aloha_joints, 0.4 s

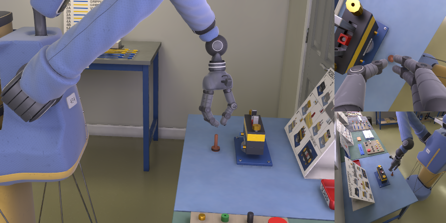R joints 134 13 -121 112 -68 29 -19, 670 -27 116, 6 -19 -98, -94 -35 1, 12, tips 0 -18 176, 15 16 177, -15 16 177. Torso joints 506. Base. Camera 500 -1492 680, -1 94 -34, 100 1 1
[2.334, 0.224, -2.120, 1.961, -1.189, 0.505, -0.340, 0.08, 0.000, -0.018, 0.176, 0.015, 0.016, 0.177, -0.015, 0.016, 0.177, 0.506, 0.000, 0.000, 0.000]

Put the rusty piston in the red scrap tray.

[2.314, 0.207, -2.117, 1.989, -1.181, 0.466, -0.363, 0.10, 0.000, -0.020, 0.176, 0.015, 0.018, 0.178, -0.015, 0.018, 0.178, 0.507, 0.000, 0.000, 0.000]
